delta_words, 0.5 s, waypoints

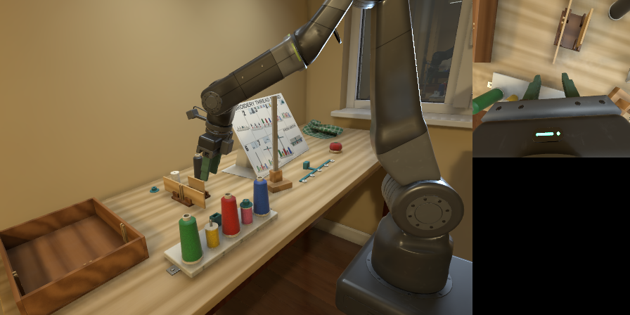R -96 285 708, -28 95 12, 40 1 91, 42. Base. Camera 419, -2 33 94, 100 7 0

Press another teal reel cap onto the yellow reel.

R left 158 up 2 away 130 tipaway 1 cw 6 tipleft 1 B500500500
